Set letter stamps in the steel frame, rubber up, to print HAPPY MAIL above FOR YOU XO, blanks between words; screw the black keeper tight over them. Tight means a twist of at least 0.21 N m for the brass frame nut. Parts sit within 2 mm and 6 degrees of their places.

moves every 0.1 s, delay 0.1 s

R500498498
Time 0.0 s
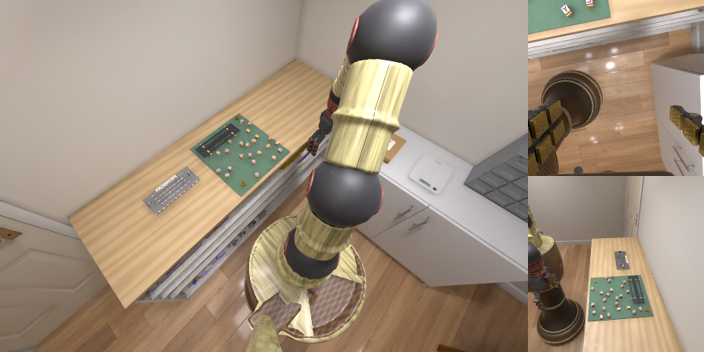C561 R570696396500600501579500562132e550549328

B501499504
B503495515
B506490530
B509485545
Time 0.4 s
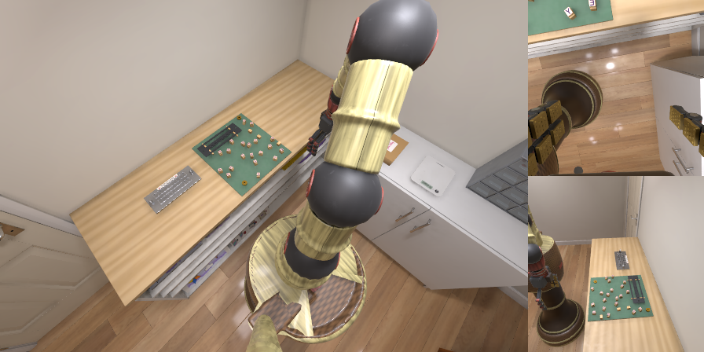C561 R570696396500600501579500562132e550549328

B513481558
B515477568
B517475575
R499498498 B517474579
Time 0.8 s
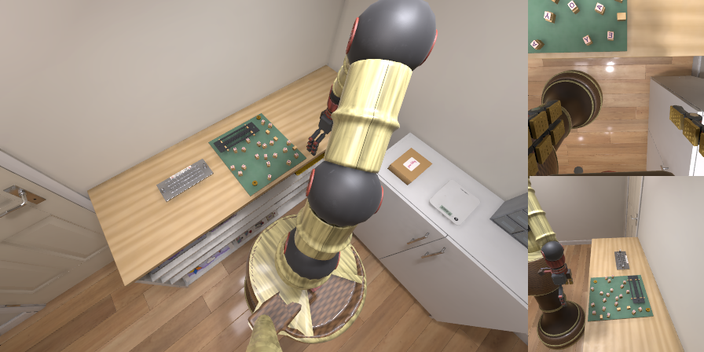C561 R570696396500600500579500562132e550550327

B518474579
B517476575
B515478568
B512481558
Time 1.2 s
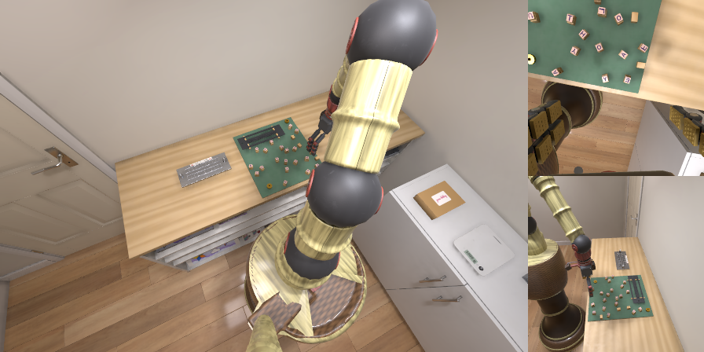C561 R569697395500600500579500562132e550549326

B510485545
B507490530
B503495515
hold
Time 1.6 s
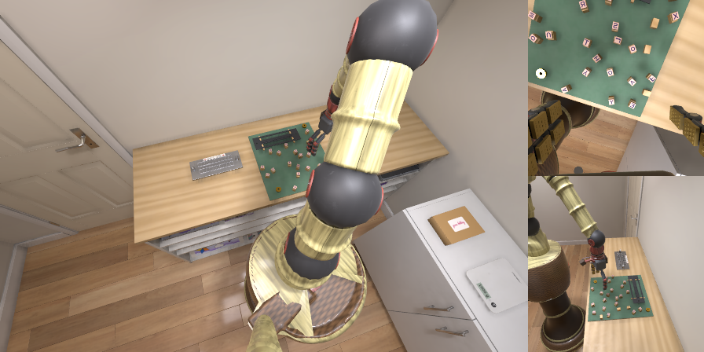C561 R569696395500600500579500562132e549549326

hold
hold
hold
hold
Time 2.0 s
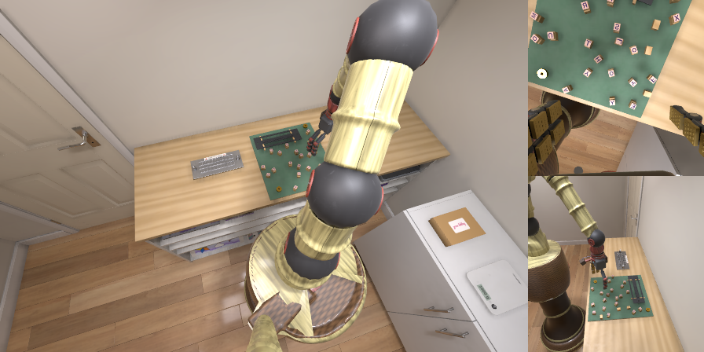C561 R570696396500600500579500562132e549549328

hold
hold
hold
R496506499500495500460
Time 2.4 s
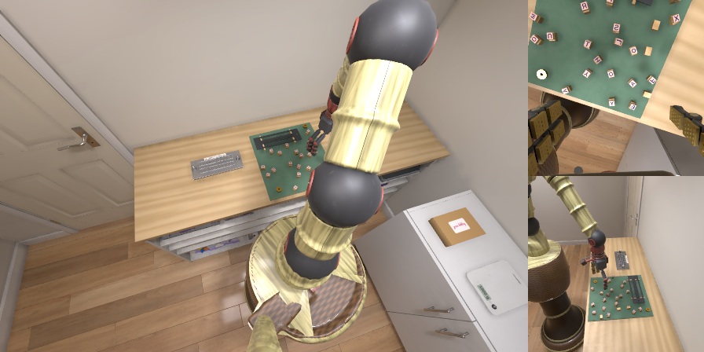C561 R570696396500600500579500562132e550549328

R491517501500489500460
R484531503500484500460
R480540505500483500500
R475550504501482500500
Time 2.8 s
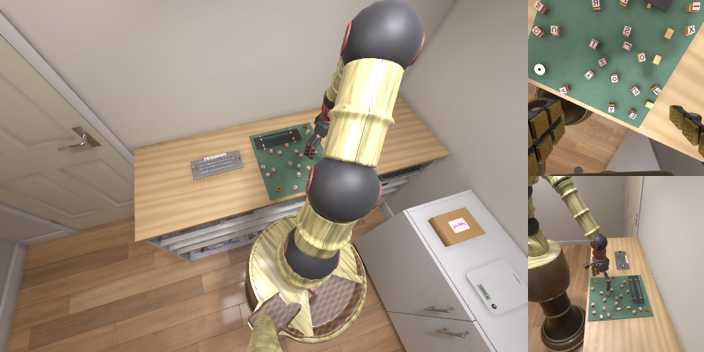C561 R565705397500600500568500573130e549553333

R473555504501481500460
R476552503501480500460
R480545503501481501460
R486535502501484501460
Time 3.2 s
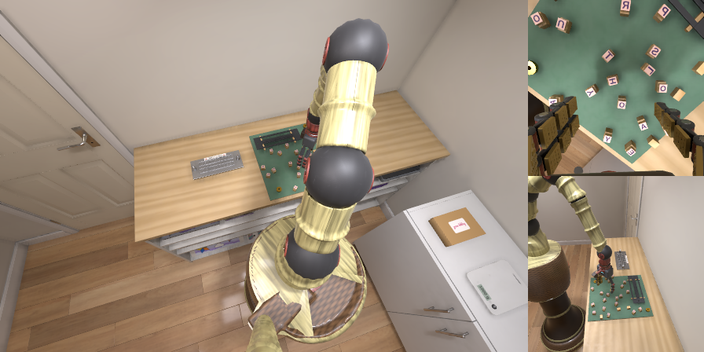C561 R556727399501600499546500589097e547565346

R491526500501487500460
R495516500501492500460
R497510498501496500460
R499504499501499501460
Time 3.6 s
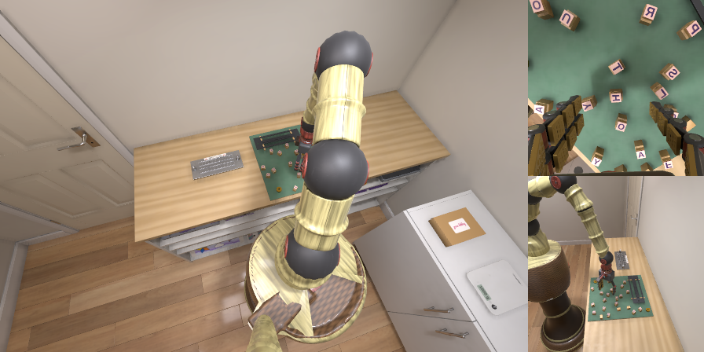C561 R552737400500600499532500595087e545574353

R499501499501500500460
R500499499501501500465
R500498499500500500500
hold
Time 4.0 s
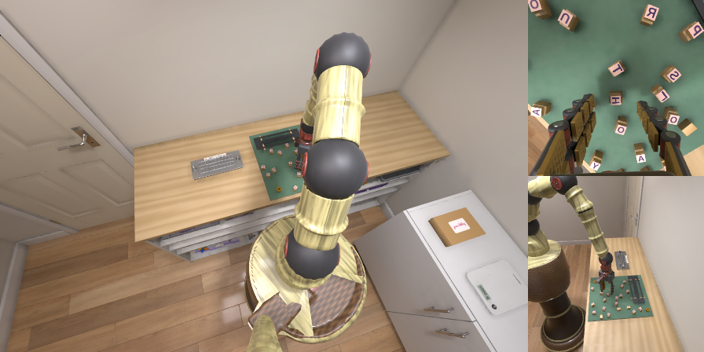C561 R552738400500600500532500595053e545575354

R500498499
hold
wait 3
R499497498
R499496497
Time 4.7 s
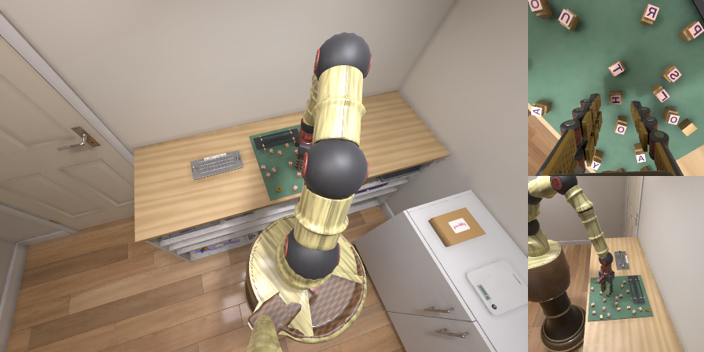C561 R552738400500600500532500595041e546575354

hold
R500498498
hold
hold
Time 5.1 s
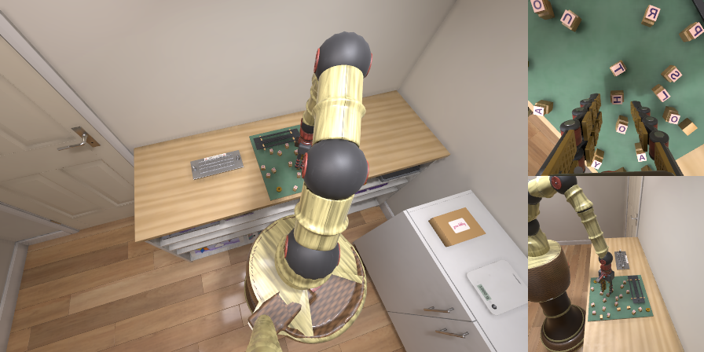C561 R552738400500600500532500595041e545574353

R499500500500500500488
R497501501
R497504501
R499507500501500500500
R500509498
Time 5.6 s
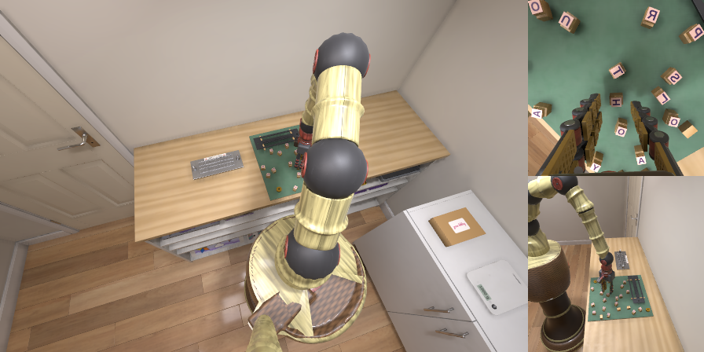C561 R551739400500600500532500595040e545576354

R501508498
R500508499
R500508499
R499509498
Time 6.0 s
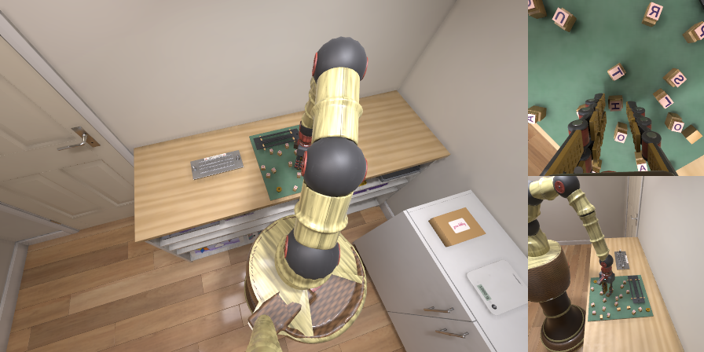C561 R551743400500600500532500595029e545579356

R500508498500500500489
R500506498
R500503499
hold
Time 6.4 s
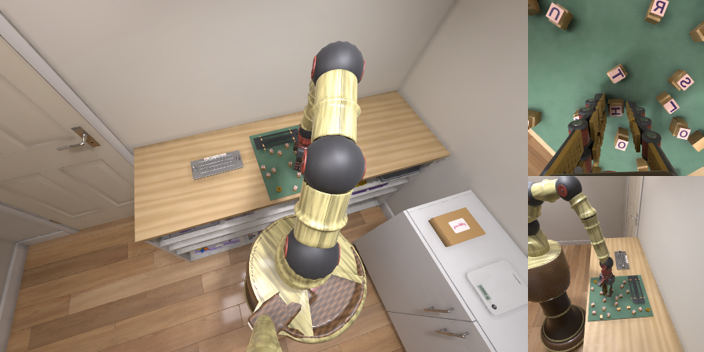C561 R551747400500600500532500595028e546582358

hold
hold
R500488498500500500495
R499477499500501500500
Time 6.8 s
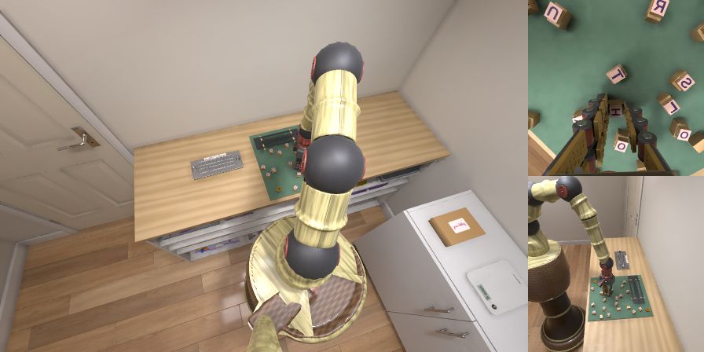C561 R551747400500600500532500595022e546582358

R492465501501509500500
R481462502501518500500
R464470506501528499500
R449482509500534499500
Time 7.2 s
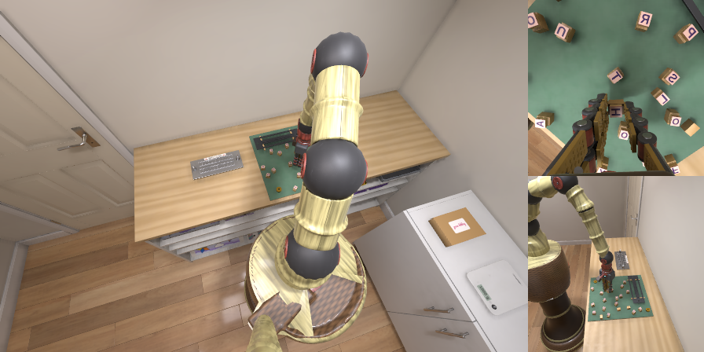C561 R548736401500600502543499590021e542573353

R440494511500539499500
R439497512501543499500
R439499511502546499500
R440498511502547499500
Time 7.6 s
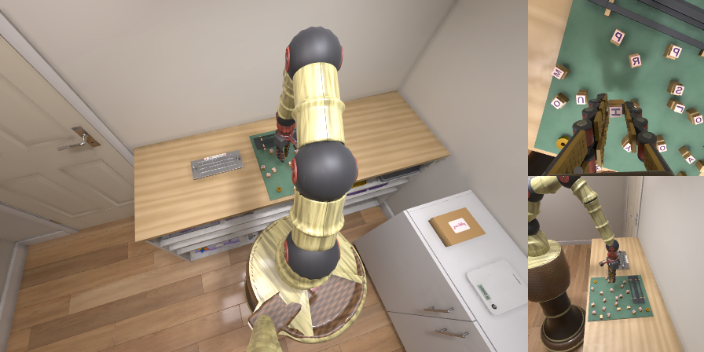C561 R527732406503600501582497557021e528572352

R440498511501549499500
R440498511501550499500
R439499511500550499500
R439499511500549499500
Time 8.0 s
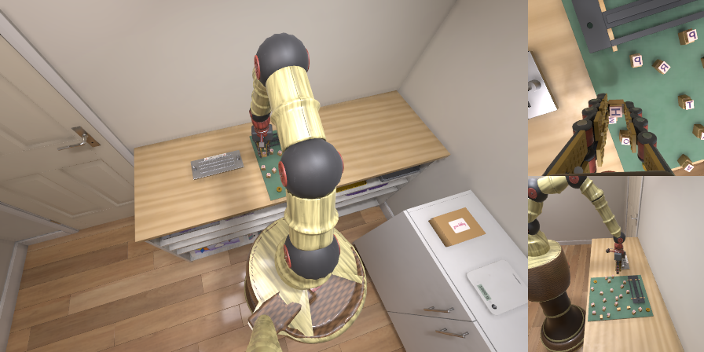C561 R503732411506600500600494494021e513576354

R440499510500547500500
R444498510500546500500
R451498508500543500500
R459498507500540500500
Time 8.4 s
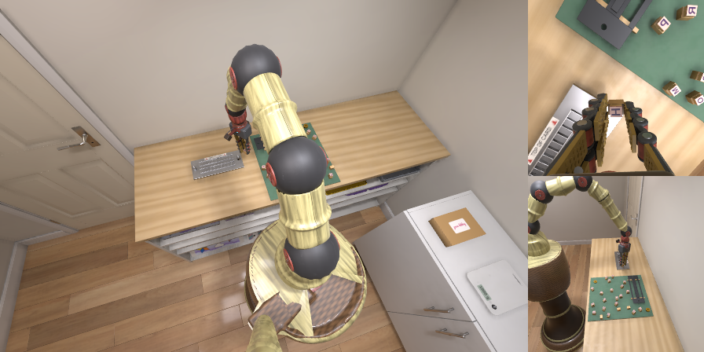C561 R479732415506600495575492434021e501582355

R469500505500536500500
R477500504500531500500
R485500503500519500500
R490500501
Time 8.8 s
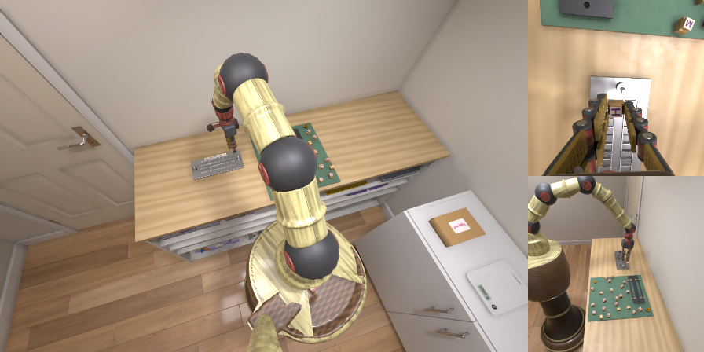C561 R466732418504600492534491406021e495587357

R495499500500501501500
R499499499
hold
hold
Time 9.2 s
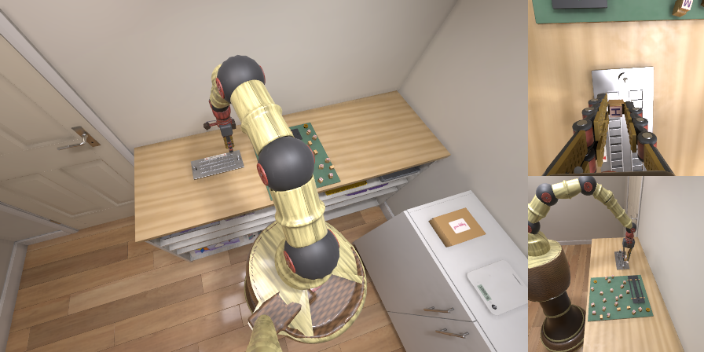C561 R463733418503600491527491404021e494589357

hold
hold
hold
R501498499
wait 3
R499499499
R497500499
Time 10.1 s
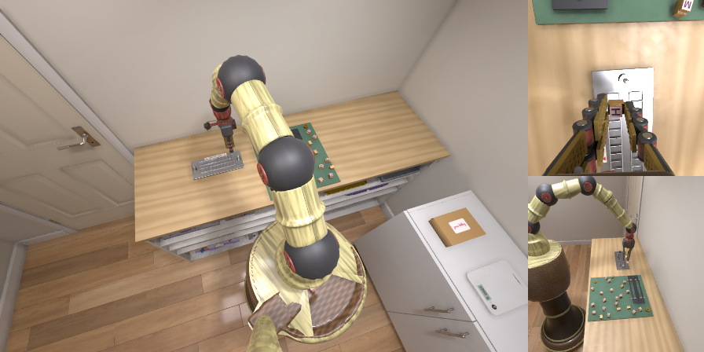C561 R463733418503600491528491404021e494589357

R495500498
R496501498
R498503499
R501505499
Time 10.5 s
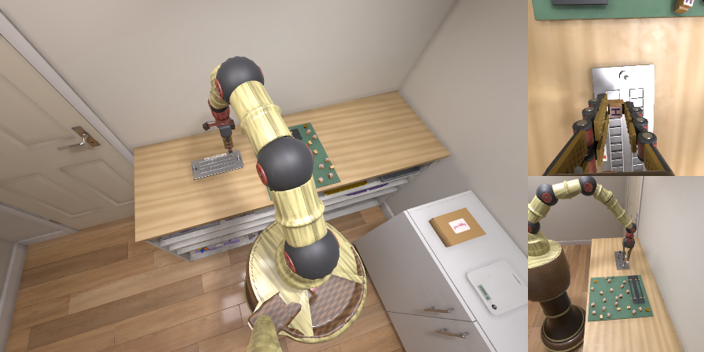C561 R461733418503600491527491404021e493589357

R501505499
R501504499
R500504499
R500504499
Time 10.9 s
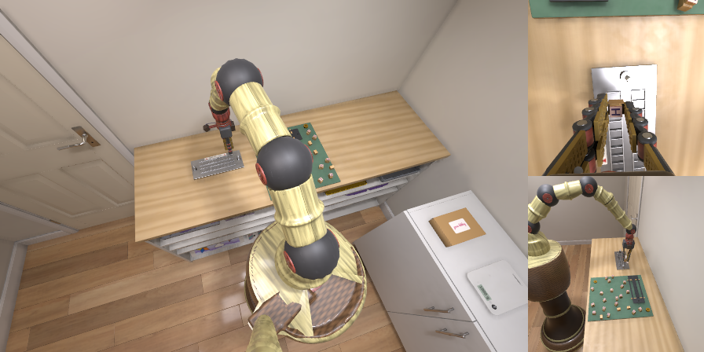C561 R461736418503600491528491404021e492591358

R500504499
R501504499
R501505498
R501505499
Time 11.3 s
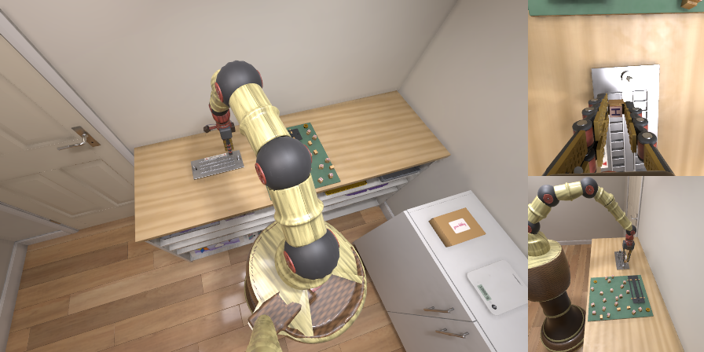C561 R461738418503600491528491404021e492593359

R501505499
R501504499
R501504499
R500504499
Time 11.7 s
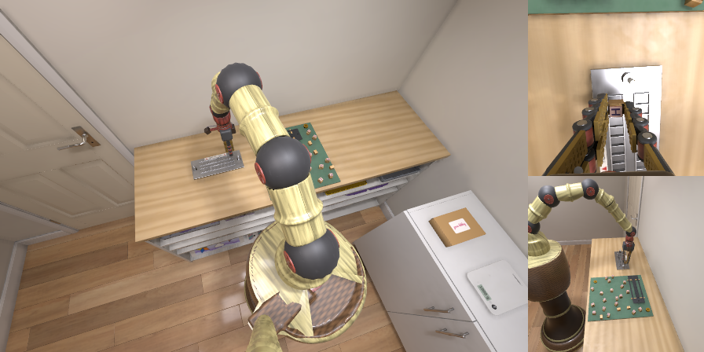C561 R461741418503600491528490404021e492595360

R500505499
R500505499
R501504499
R501504499
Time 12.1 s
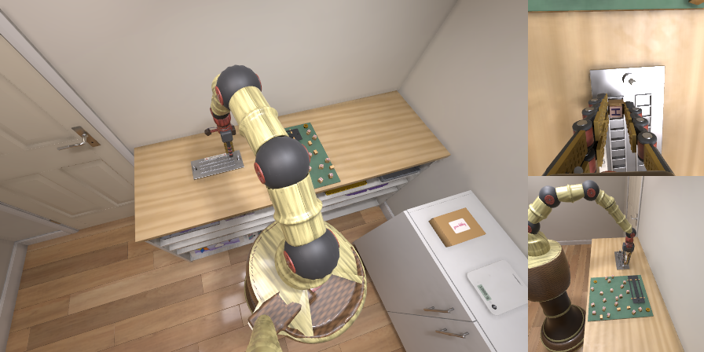C561 R461743418503600491527490404021e491597360

R501503498501499500500
R501502498503499501500
R501501498504500501500
R501500498504500501500
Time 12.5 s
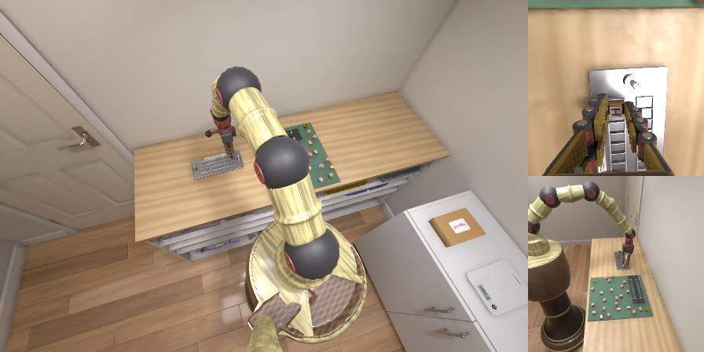C561 R461746418502600492528492404021e491597360

R501500498503500501500
R501500498502500500510
R501500499501500500507
hold
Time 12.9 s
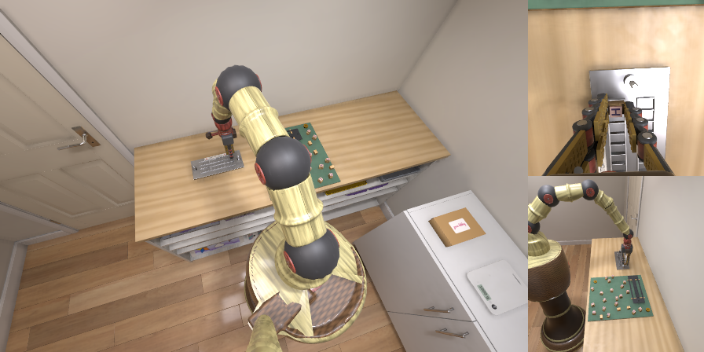C561 R461746418501600497528497404021e491596359

hold
hold
R500498499
hold
